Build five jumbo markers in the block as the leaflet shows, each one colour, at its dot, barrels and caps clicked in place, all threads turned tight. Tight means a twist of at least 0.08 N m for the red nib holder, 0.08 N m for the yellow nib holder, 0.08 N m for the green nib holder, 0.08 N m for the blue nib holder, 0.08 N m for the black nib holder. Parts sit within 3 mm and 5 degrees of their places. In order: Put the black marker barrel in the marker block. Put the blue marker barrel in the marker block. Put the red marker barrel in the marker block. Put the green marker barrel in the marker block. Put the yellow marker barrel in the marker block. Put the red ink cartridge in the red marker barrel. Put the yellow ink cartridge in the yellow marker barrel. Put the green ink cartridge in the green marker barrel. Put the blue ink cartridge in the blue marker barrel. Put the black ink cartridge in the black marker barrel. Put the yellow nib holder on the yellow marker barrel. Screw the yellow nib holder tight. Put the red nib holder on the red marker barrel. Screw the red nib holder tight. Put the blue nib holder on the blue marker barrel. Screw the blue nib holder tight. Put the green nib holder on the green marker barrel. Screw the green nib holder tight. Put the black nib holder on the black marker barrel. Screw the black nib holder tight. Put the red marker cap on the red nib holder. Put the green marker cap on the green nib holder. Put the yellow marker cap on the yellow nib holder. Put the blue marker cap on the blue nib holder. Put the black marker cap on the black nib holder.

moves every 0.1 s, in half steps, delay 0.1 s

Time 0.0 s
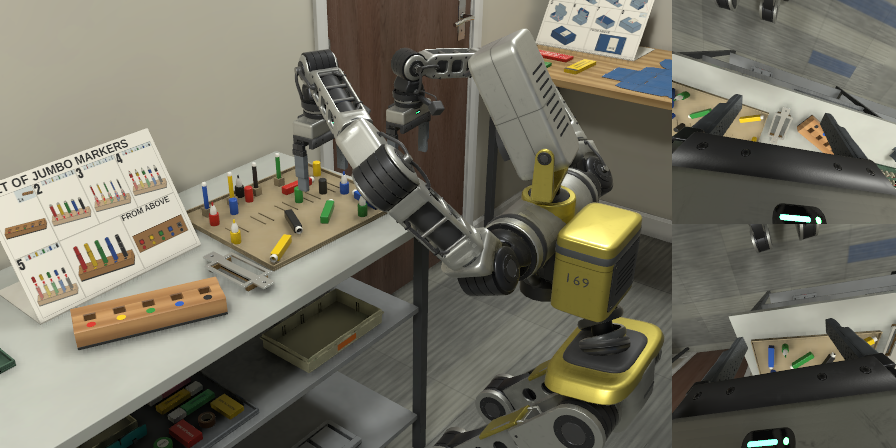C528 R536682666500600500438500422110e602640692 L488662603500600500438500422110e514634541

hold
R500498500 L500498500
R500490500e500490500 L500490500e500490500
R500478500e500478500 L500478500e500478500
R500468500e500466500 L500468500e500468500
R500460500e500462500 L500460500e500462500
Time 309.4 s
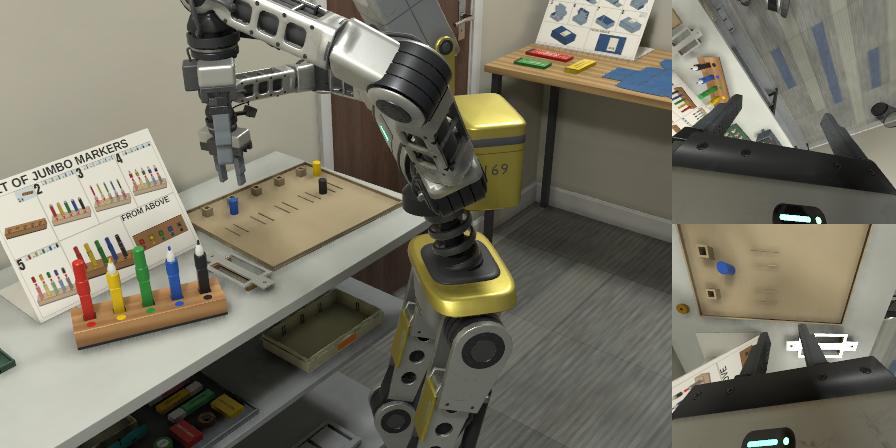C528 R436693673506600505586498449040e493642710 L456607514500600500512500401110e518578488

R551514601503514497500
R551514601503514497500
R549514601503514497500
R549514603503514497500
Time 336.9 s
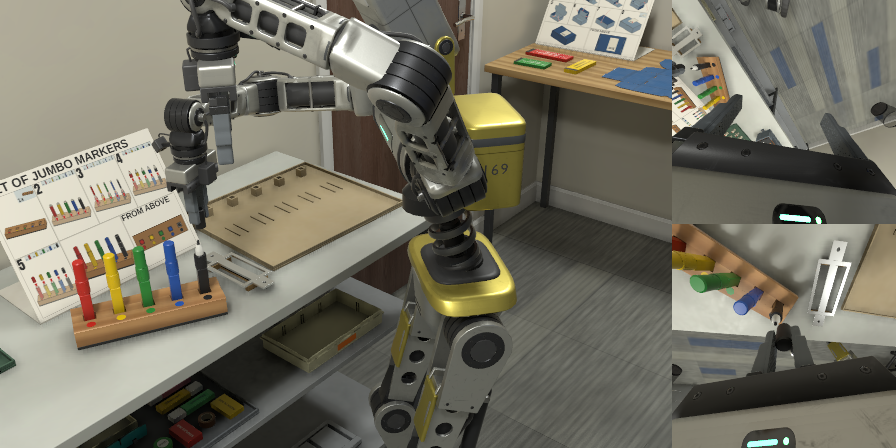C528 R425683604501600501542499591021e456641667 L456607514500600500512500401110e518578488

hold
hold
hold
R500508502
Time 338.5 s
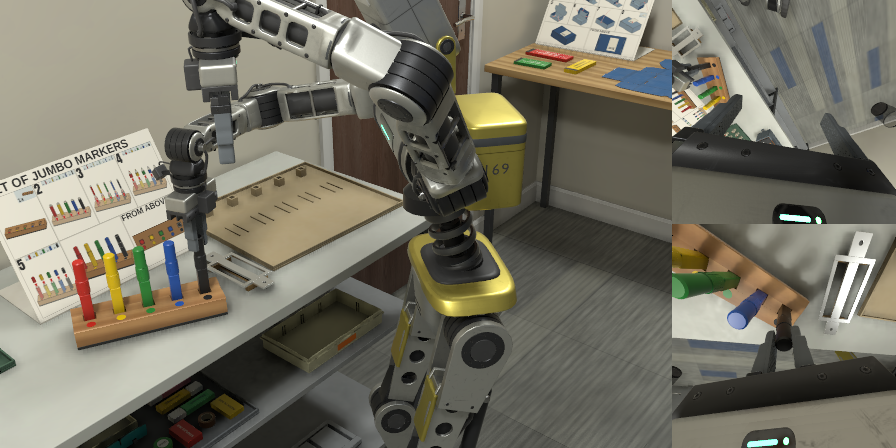C528 R424696602500600500542500591021e457647666 L457607514500600500512500401110e518578488

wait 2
R500512502
R500504502500500500516
R500502502
hold
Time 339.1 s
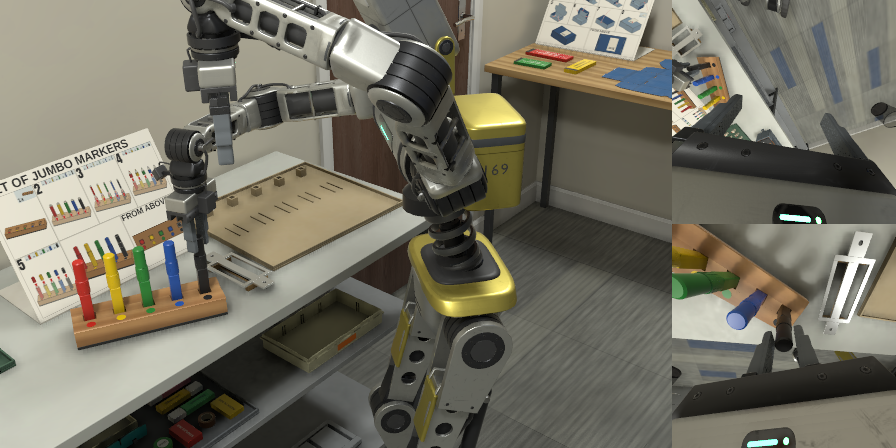C528 R424697602500600500542500591037e457648666 L456607514500600500512500401110e518578488

hold
R500494500
R500476500
R500454500
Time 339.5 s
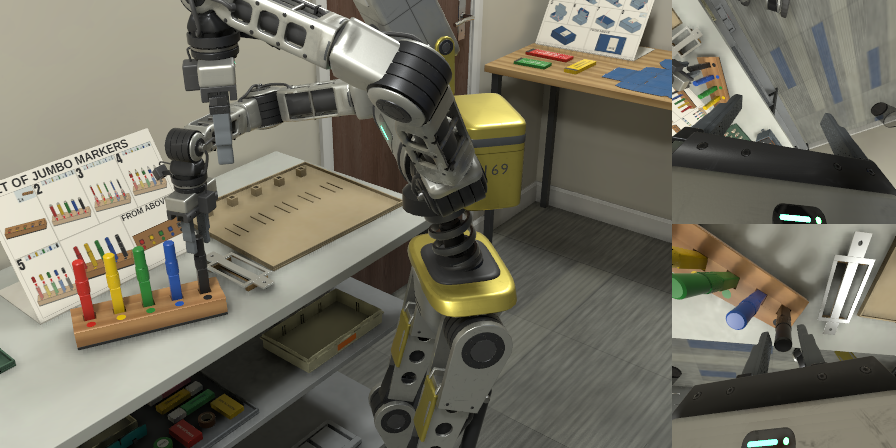C528 R424696602500600500542500591037e457648666 L456607514500600500512500401110e518578488

R500434498
R500420498
R500418500e493446496
R500422500502500500540e494434499
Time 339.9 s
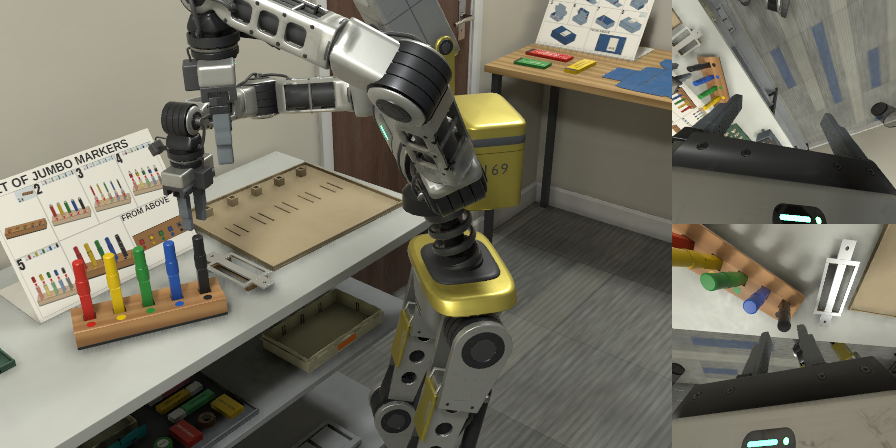C528 R424681602499600500542501591037e456642666 L456607514500600500512500401110e518578488

R500438500502500500540e498438499 Le502500500
R500456500500500500540e502450501
R500478500500500500533
hold
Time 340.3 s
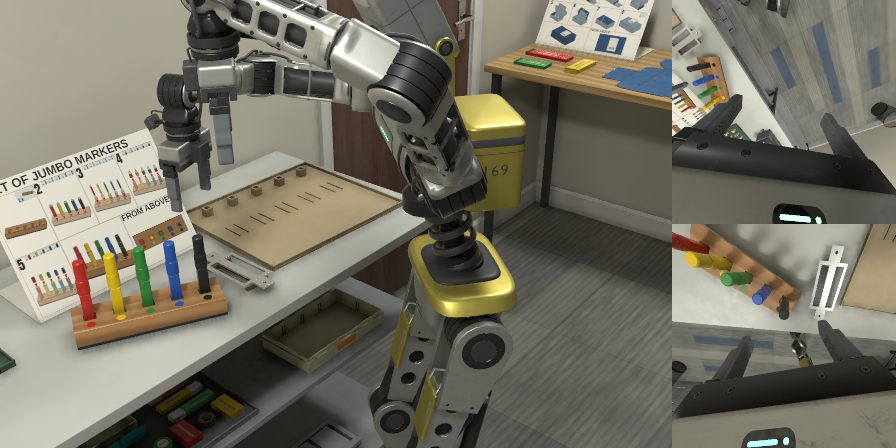C528 R424669602499600500542500591106e455629666 L456607514500600500512500401110e518578488

R500500500
hold
hold
hold
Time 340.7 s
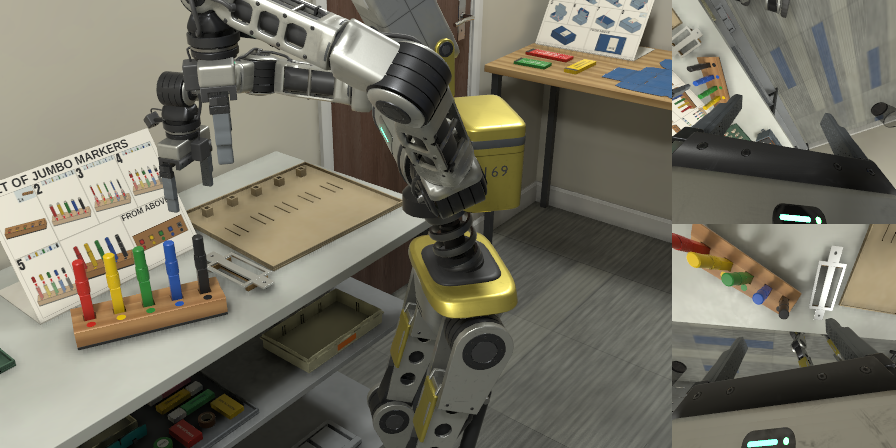C528 R424669602499600500542500591110e455628665 L456607514500600500512500401110e518578488

hold
hold
hold
hold
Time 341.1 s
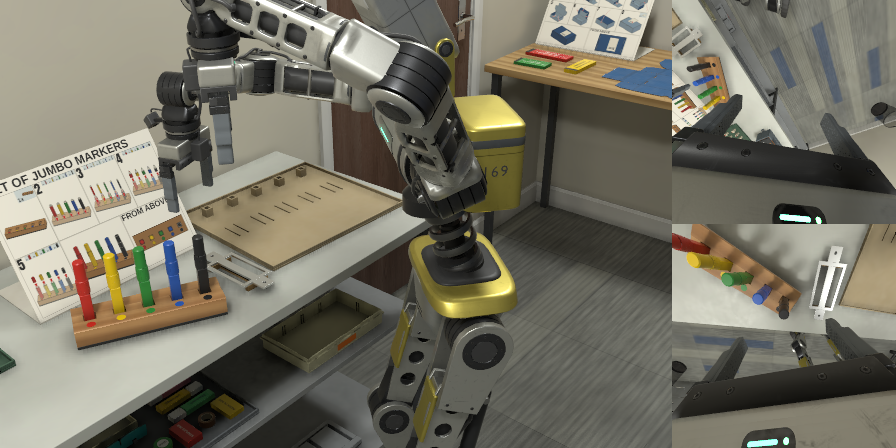C528 R424669602499600500542500591110e455628665 L456607514500600500512500401110e518578488

done
